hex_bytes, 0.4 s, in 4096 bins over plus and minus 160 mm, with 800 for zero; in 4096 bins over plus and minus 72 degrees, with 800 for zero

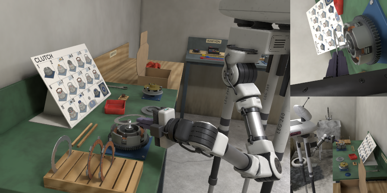R 7 347 699, -72 18 66, 13 98 -13, 1. Base. Camera 424, 2 35 94, 100 -6 0

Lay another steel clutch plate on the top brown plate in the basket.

7F08B68497FD7E57E6FFF800800800
